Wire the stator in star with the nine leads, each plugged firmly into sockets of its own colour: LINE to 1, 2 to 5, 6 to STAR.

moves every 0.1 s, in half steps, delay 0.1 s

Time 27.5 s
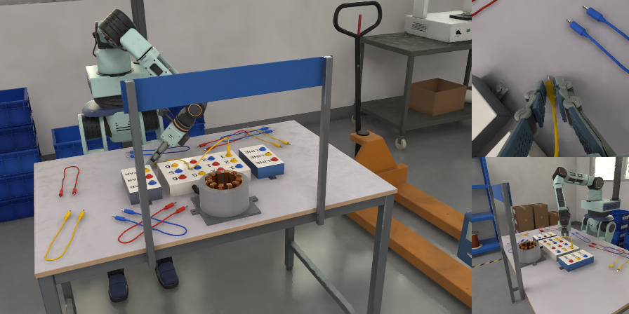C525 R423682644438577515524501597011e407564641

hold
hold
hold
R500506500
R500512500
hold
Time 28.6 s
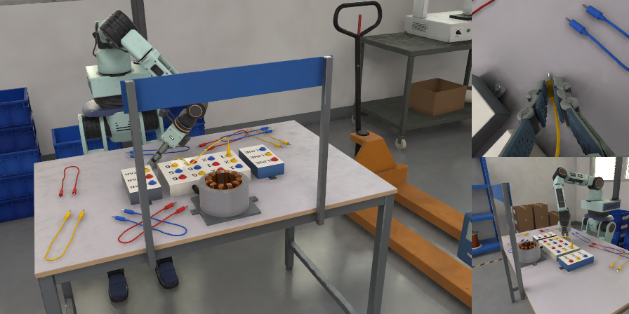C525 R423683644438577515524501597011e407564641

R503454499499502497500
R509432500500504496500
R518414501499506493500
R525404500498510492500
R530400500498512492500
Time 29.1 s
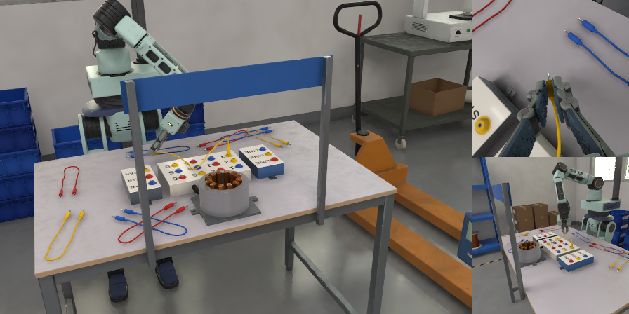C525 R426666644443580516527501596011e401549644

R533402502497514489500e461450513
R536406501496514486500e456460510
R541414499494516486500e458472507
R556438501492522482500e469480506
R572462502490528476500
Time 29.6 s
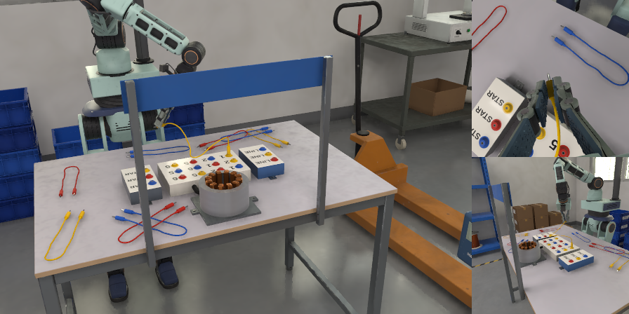C525 R436641645456588518541502591011e390538647

R585480503486534472500
R591494504480536469500
R596500504478536470500
R596502506475536471500
R596502506472536471500
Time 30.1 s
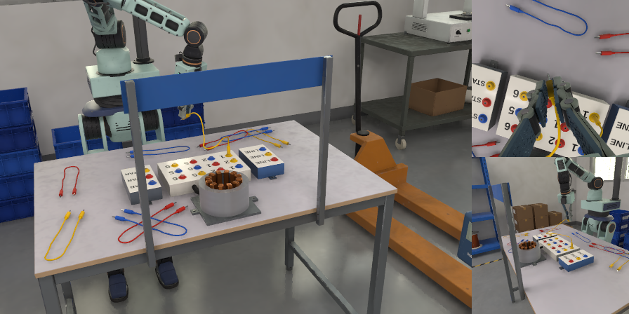C525 R460637645485598511568501574011e392532651

R596500506471536473500
R596500506469538477500e557462546
R596502506467536480500e577460560
R598502507465536481500
R598502507464536483500
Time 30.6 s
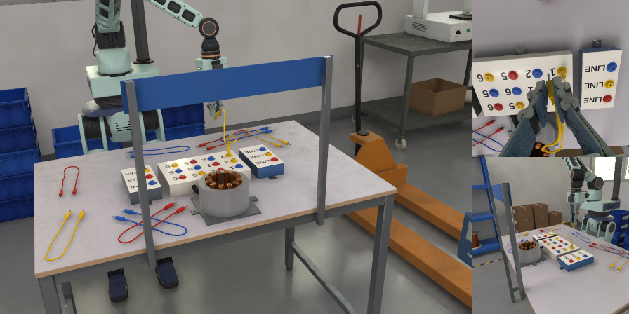C525 R487637647506599484589502546011e409523664

R601502507463536485500
R601504507463536489500
R598514507464534492500
R595524506463532494500
R581536505468528496500
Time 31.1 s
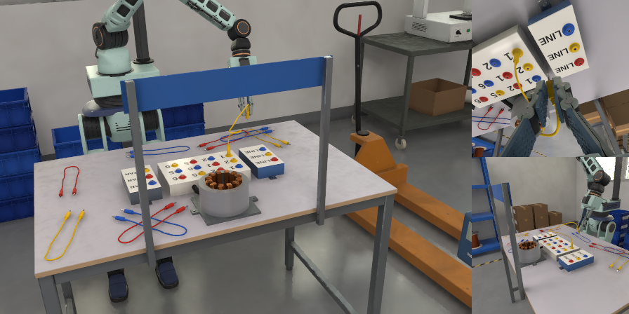C525 R514639649505587451599501513011e440533680

R566546504474524497500
R542540502480514499500
R521526500488506501500
R507512499496502500500
hold
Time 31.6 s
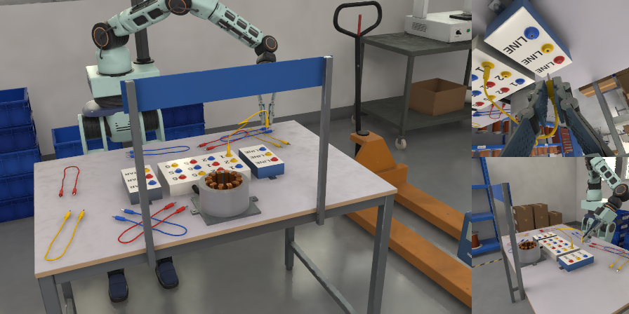C525 R527648650497577436600501497011e454548688

hold
hold
R500514496496500498500
R499528488496500495500
R501542485495500497500
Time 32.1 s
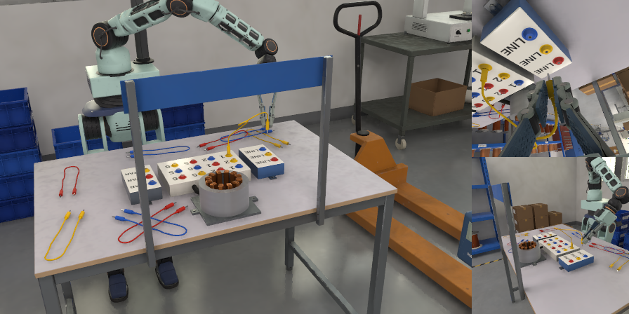C525 R527651649499576435600499497011e455550688

R501550482494500499500
R500552484493500501500
R500548487493500501500
R500536491
R502524496
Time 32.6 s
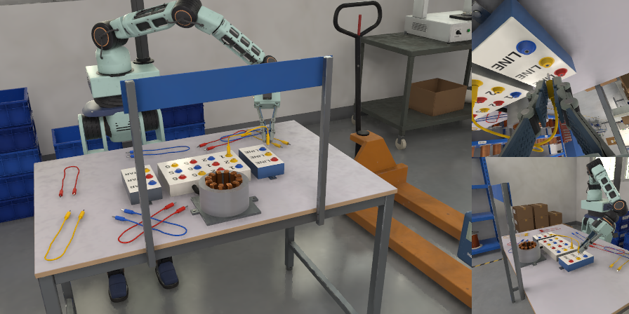C525 R527664645498572431600499496011e459560689

R501512498
R500510500
R499510502
R499510502
hold
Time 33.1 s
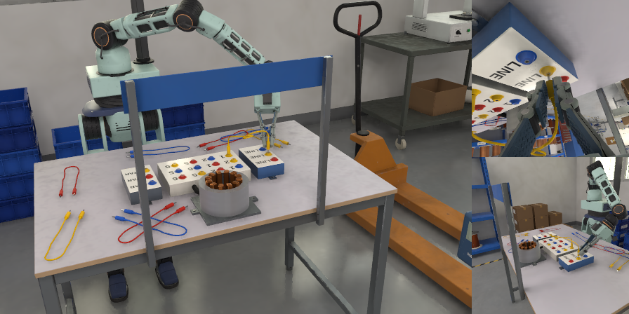C525 R527667645498572431600499497011e459562689

R498502499
hold
hold
R498510499
R498518499
R499524502
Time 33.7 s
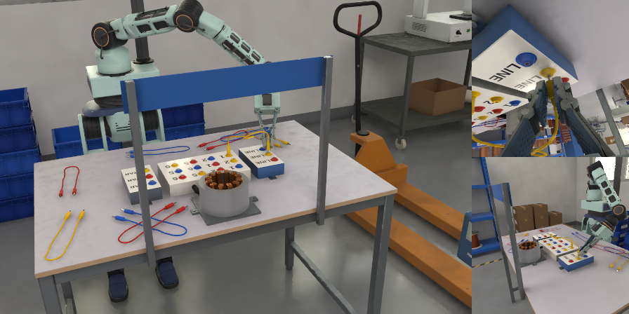C525 R527668645499572431600498497011e460563689

R499526502
R499528502
R499530502
R497524501
R497514501
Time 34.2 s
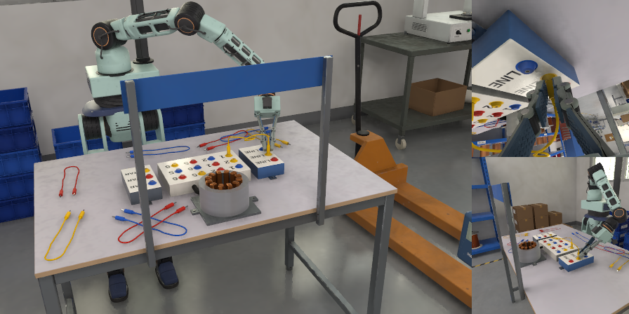C525 R527670645499571429600498497011e460565690

R497506501
R498496499
R498494499
hold
hold
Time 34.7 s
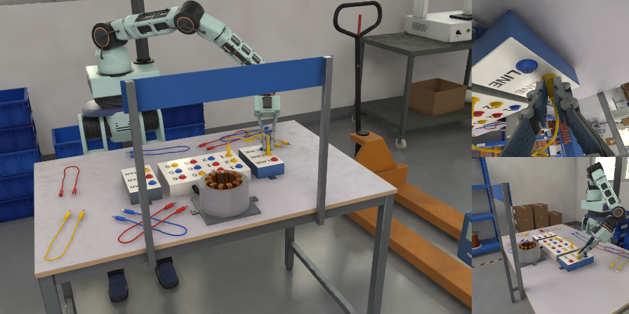C525 R527670645499573431600499497011e460564689

R497496501
R497500501500500500510
R497500501500500500509
R500500500
hold
R501500503499500502504
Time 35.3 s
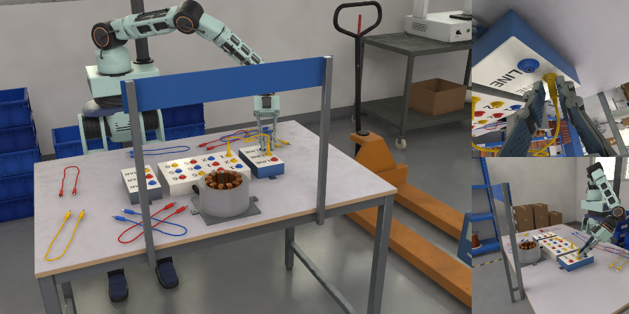C525 R527670645499573431600499497020e460564689

R501494507
R502484513500500500500
R500468525
R500454538
R503438549
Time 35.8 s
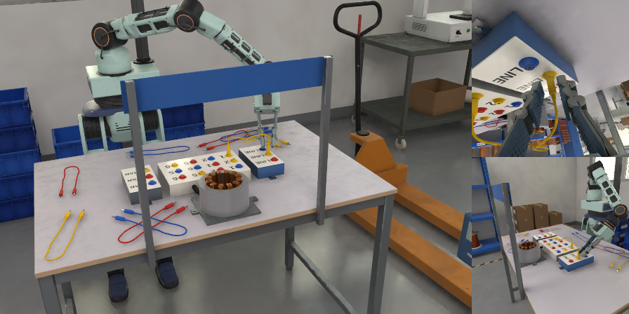C525 R527665649499572431600499497024e459559691

R501428553500500500494
R493420542
R482422520
R468426487499498502500
R456430460499496502500
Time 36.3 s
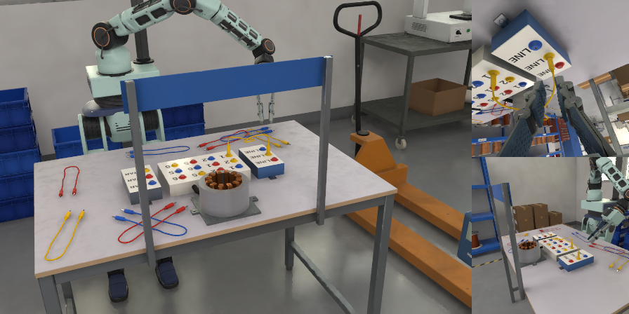C525 R525645659500572431600498498018e453542693

R446438444500494500500
R440446434500494500500
R436464429500494500500
R433482426500494500500
R429492421499494502500
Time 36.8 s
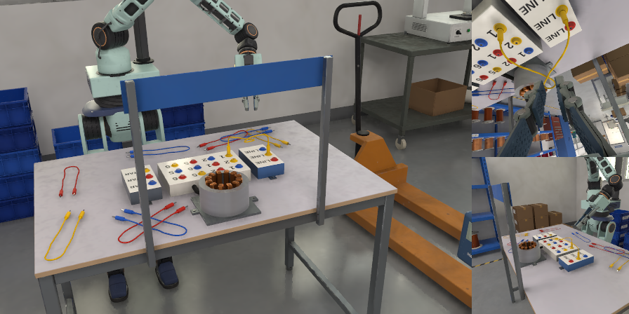C525 R509631642504572431600498504018e435524685

R429498421499494502500
R428500418500494500500
R428500418500494500500
R425500419500492500500
R427500420500492500500
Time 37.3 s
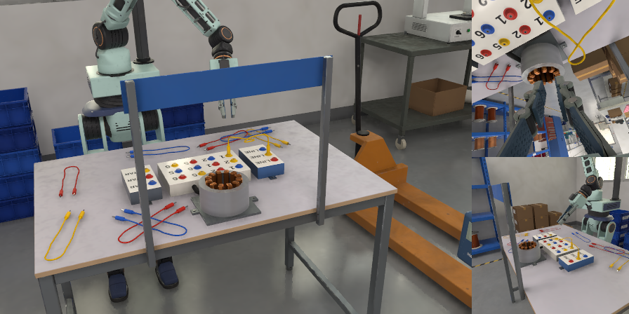C525 R489630620509572431599499511018e421517679

R425500419500494500500
R429500421500494500500
R427500420497492501500
R427500420498492499500
R428500418500492500500
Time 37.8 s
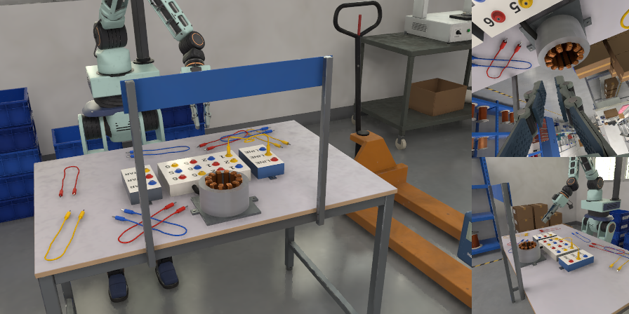C525 R468630598514571431598499518018e408514674

R430500419500494500500
R428502418498494499500
R427508420498492499500e449514464
R432522425500492500500e448526454
R438536430498494499500
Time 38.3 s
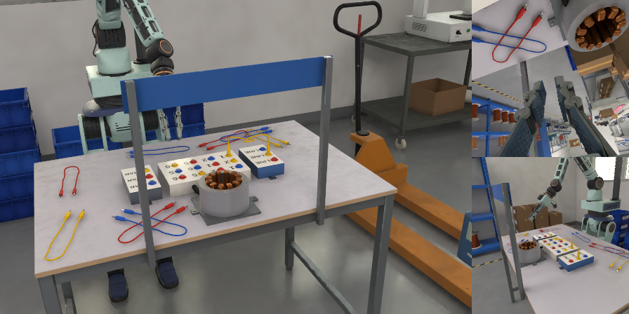C525 R448632576518571432597499525018e395517665

R441550432498494499500
R440560434498494499500
R444562436498494499500
R442564435498494499500
R443564433498494499500
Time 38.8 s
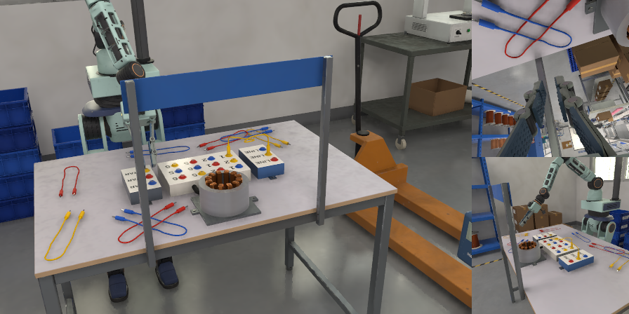C525 R432647557522571433595499531018e381533649

R440564434498494499500
R444562436498494499500
R445562438498494499500
R459560450498494499500
R470556463
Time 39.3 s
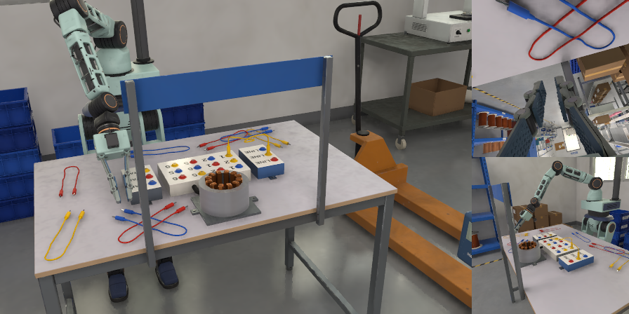C525 R416664540526570434593499536018e367554640

R485540481
R497522494
R498510499500500500500
hold
hold
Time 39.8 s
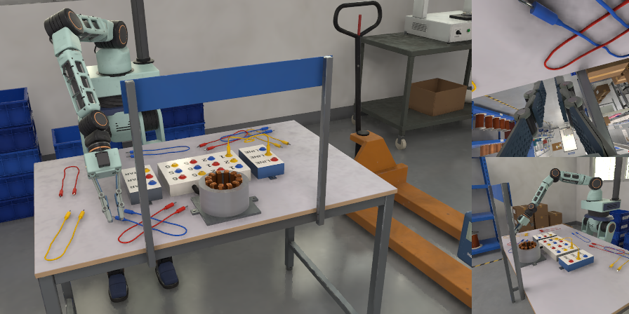C525 R413672536527570434593499537018e365561638

hold
R503504495499500502500
R507512488
R510522481
R509528475
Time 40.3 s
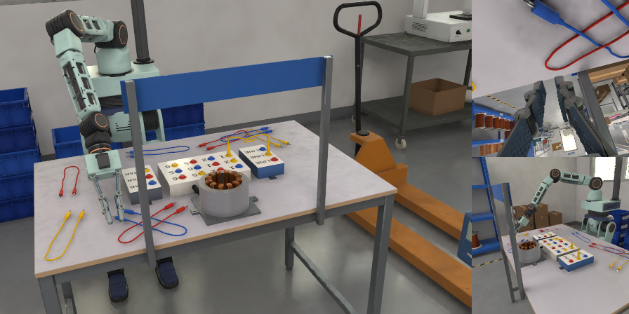C525 R414674534527570434593500537018e368565637

R506530476
R507526479
R504522488
R502520496
R501514498
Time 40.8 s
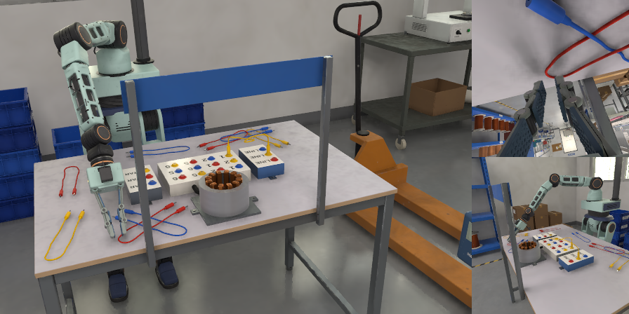C525 R415681529527570434593500537018e372573635

R501508498
R500502500
hold
hold
hold
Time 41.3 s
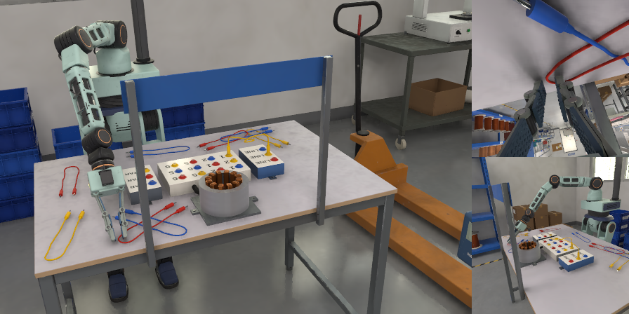C525 R415683529527570434593500537018e372574635

R500500500500500500482
hold
hold
hold
hold
hold
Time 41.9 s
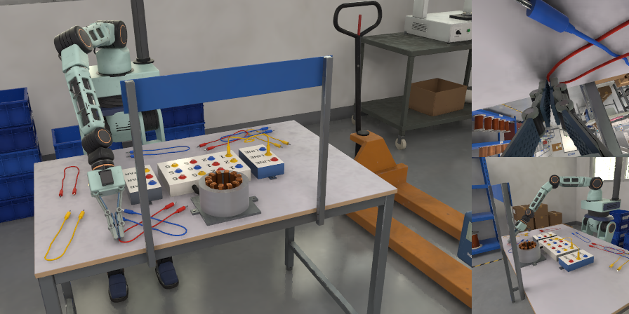C525 R415683529527570434593500537002e372574635

R501494503504500502500
R499484506507500504500
R498472512513500505500
R498460517520500509500
R496446520526500512500e600434517
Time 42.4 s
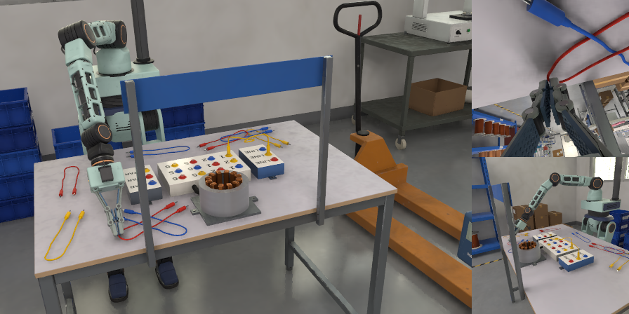C525 R415679531525576439593500538002e381565636

R498436521530500512500
R499430522532500513500
R498430524532502513500
R497432523531502514500
R496436525531500514500
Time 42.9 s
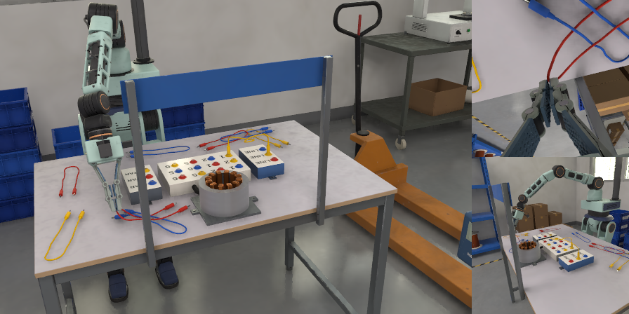C525 R414661538516591462593499537002e400555641

R496436525528500511500
R494436524525500509500
R493434521519498508500
R491434520515498506500
R491434518513500505500
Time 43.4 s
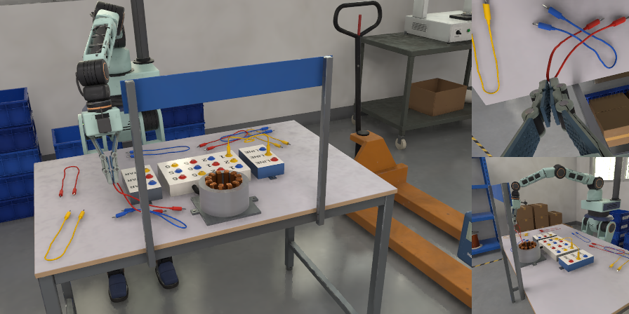C525 R413644543507598482593500537002e401556641

R491434518512500504500
R492434519510500503500
R491432518510500503500
R489434517510500503500
R491438518510500503500
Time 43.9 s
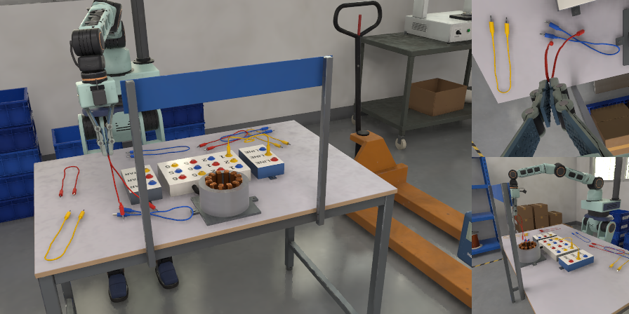C525 R410624549503600493593500537002e397554641

R493444517510500503500
R495464513
R496488507504500502500e491520495
Re496512498
hold
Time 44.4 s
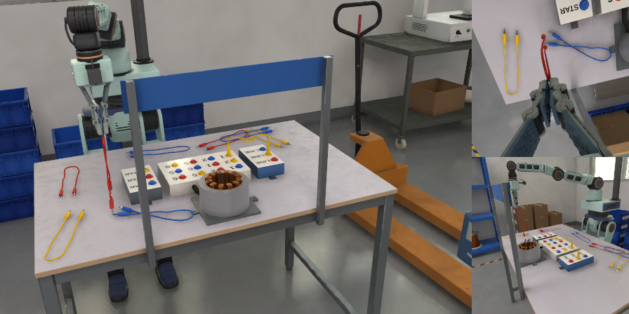C525 R409613552501600498593500537002e394561638

hold
hold
hold
hold
hold
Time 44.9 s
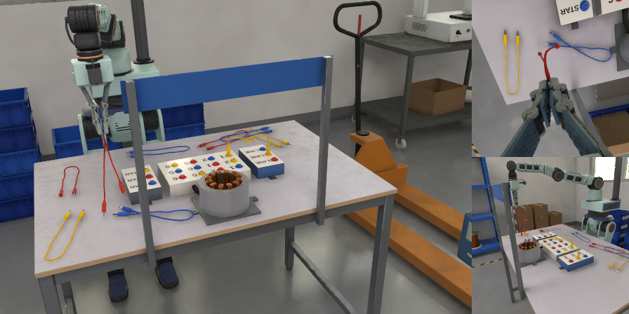C525 R409613552501600498593500537002e394561638

hold
hold
hold
hold
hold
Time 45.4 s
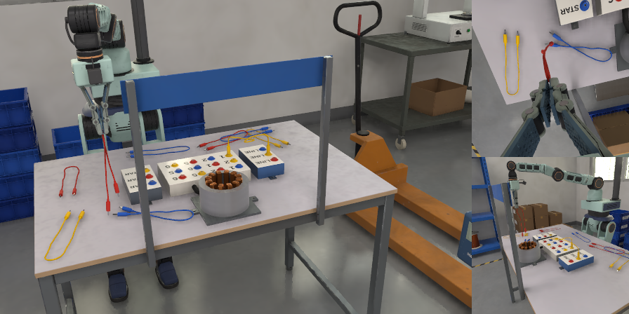C525 R409614552501600498593500537002e394561638

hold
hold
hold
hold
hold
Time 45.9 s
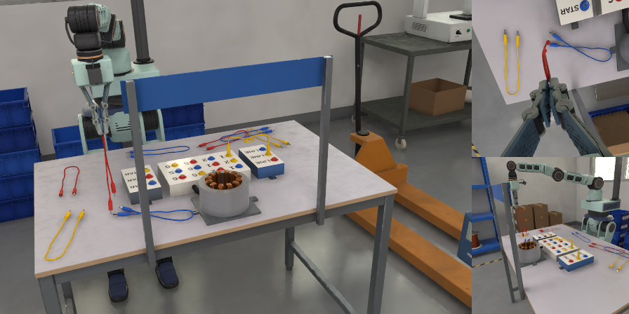C525 R409614552501600498593500537002e394561638

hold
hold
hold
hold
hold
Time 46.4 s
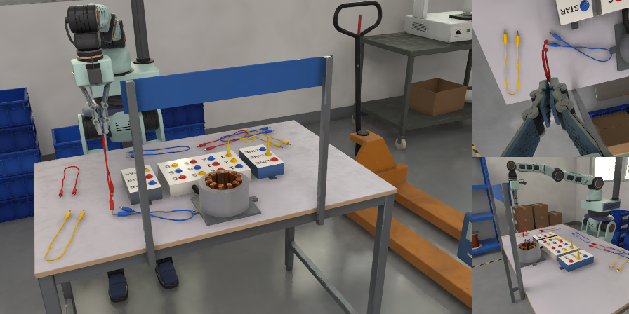C525 R409614552501600498593500537002e394561638

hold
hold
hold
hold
R497500505
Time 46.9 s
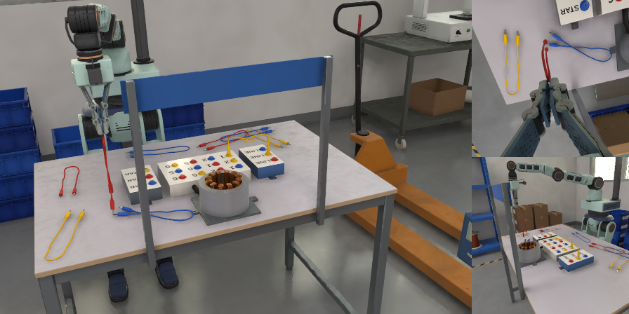C525 R409614552501600498593500537002e394561638

R493500512
R489496524499502502500
R485498533e526418541
R479498543499504502500e522418544
R474498552500506500500e512420550
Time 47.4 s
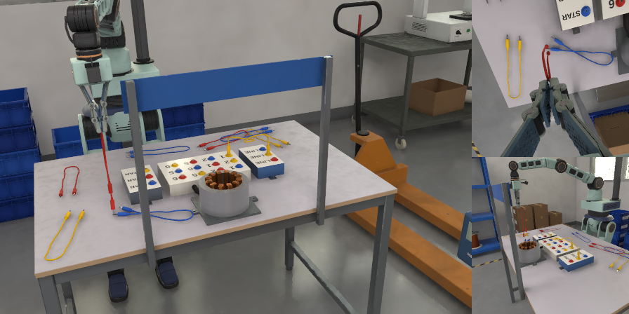C525 R406614558500600498593500536002e399539648

R468498564502506501500
R465498574502506501500
R459498585504508502500
R454498593504508502500
R450498598504508500500
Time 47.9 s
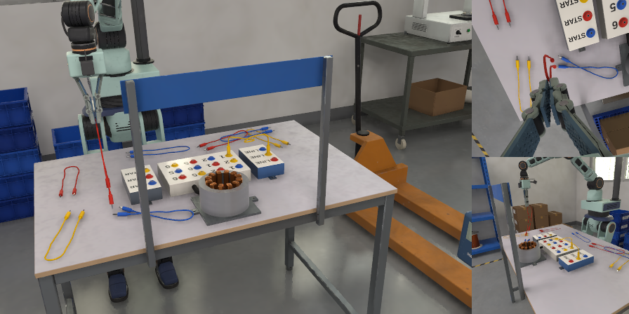C525 R396613577500600498595501530002e399518666

R451498599504508500500
R451498599504510502500
R454498598502510501500
R461498593502508501500
R471498589504508502500
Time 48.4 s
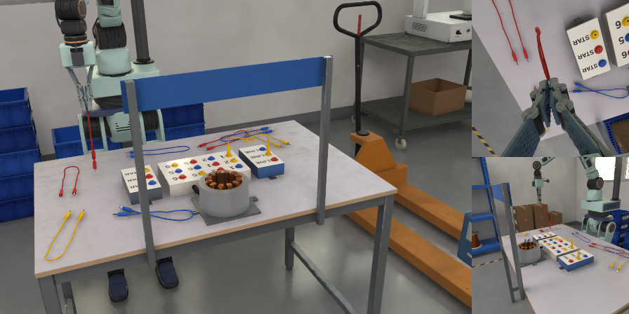C525 R383612604500600498598500522002e392503686

R487500584504510500500
R499500581504510500500
R517500575502508501500
R531502569502508501500
R546504563502510501500
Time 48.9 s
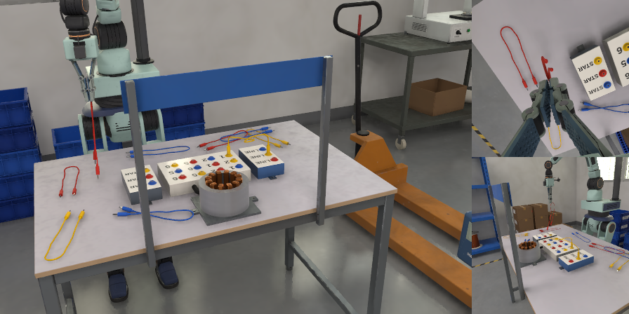C525 R383612626500600499599500513002e387496703

R560504557503510499500
R576504552503508499500
R590506548502508501500
R595506547502510501500
R596508545501510498500
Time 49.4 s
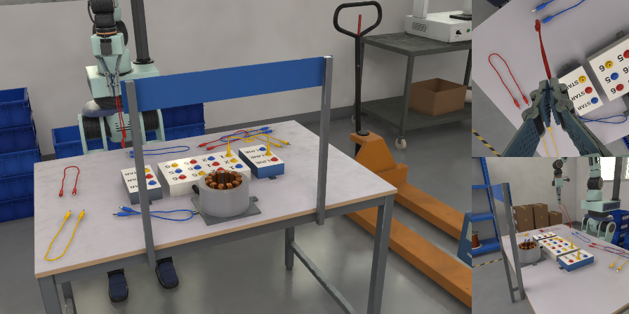C525 R403614641499600499600501505002e386494712

R595508542501508498500
R590510539501508498500
R575516534501508498500
R559524530501508498500
R539530521501506498500
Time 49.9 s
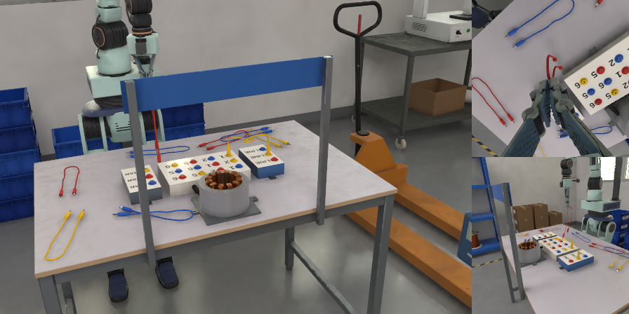C525 R426617652499600500600501497002e391494711

R523536512499506497500
R504544505
R487550500500502500500e531508480
R469558490500502500500
R455566483498502499500
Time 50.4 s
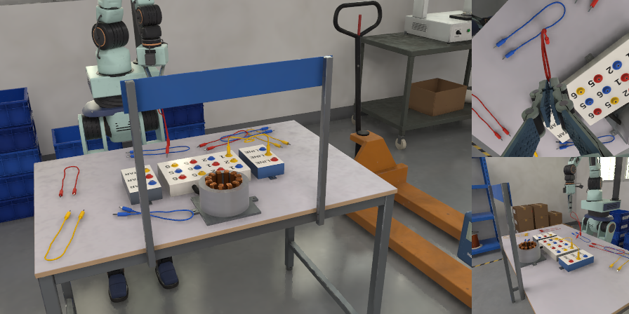C525 R429629654499600500600501493002e399497706

R440570477
R430574474
R430576474
R430578474
R432576475
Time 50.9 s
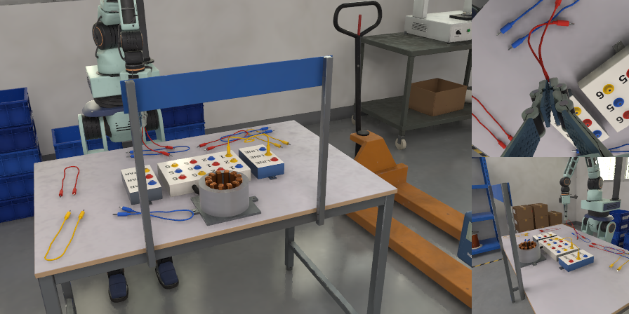C525 R412650647500600500600500492002e403504687

R437576478
R445572480
R450568482
R460560485
R468552487500500500500
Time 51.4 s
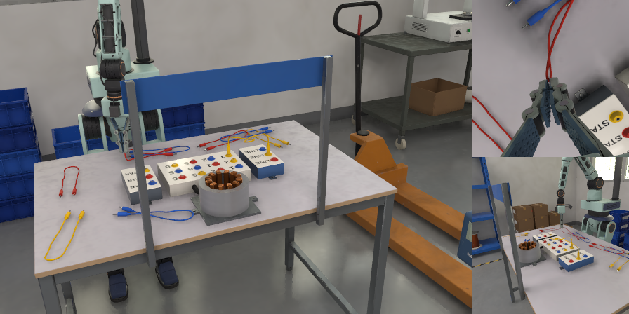C525 R396670641500600500600500492002e395517665

R473544490
R480538491
R487530495
R494520499
R498512499
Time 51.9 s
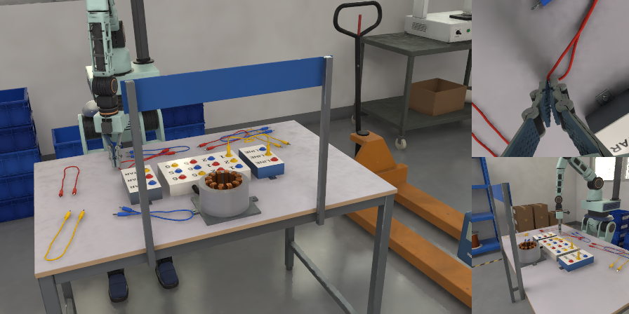C525 R390681639500600500600500492002e390525656

R498508499
hold
hold
hold
R491494491507500499500
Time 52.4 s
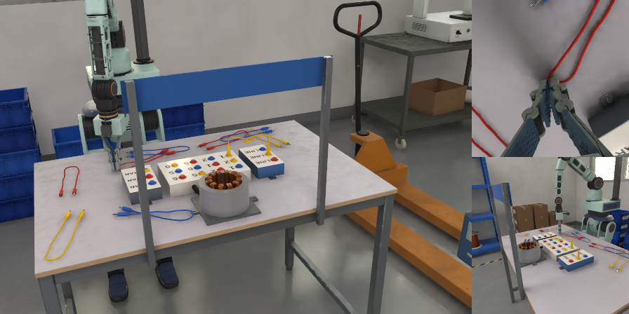C525 R390683639500600499600500492002e390526655

R482486479514500499500
R472478467522500498500
R465476459526500498500
R460482456528500499500
R458492455529500497500
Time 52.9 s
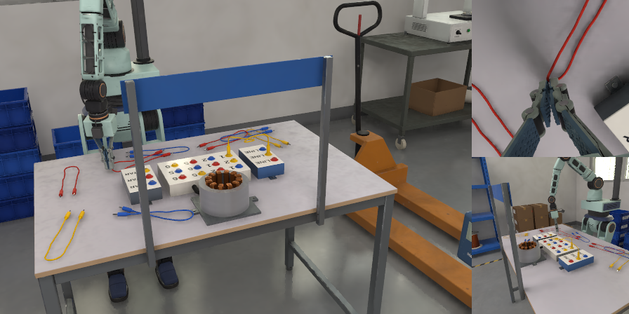C525 R383678631501598517600500492002e388529653

R459508458529500497500
R464520462526500498500
R477524476516500500500
R488522489507500499500
R496512495
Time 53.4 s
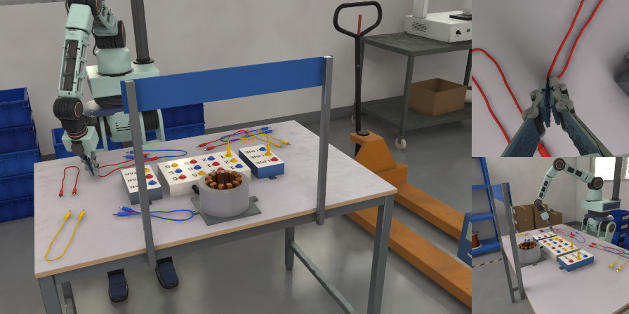C525 R374681622503592539600500492002e383545643

hold
hold
hold
hold
hold
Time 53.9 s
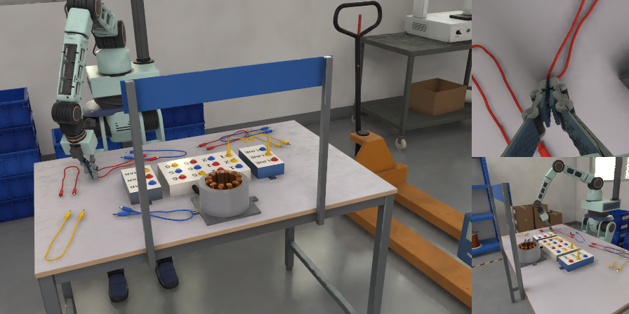C525 R373682622503592539600500492002e383545643

R504496502
R506488506
R513480509
R517470514
R522460519
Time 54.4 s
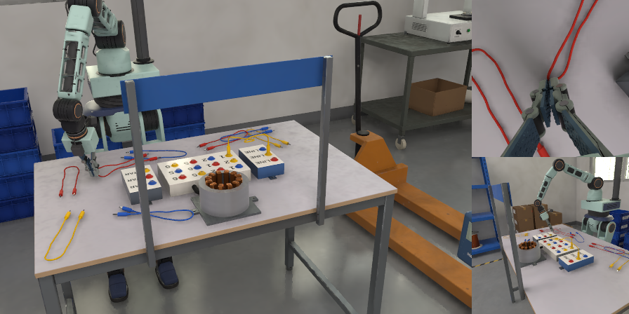C525 R375679623503592539600500492002e384540645

R526450523
R532442529500500500500
R538432532
R543424534
R549416535502500501500
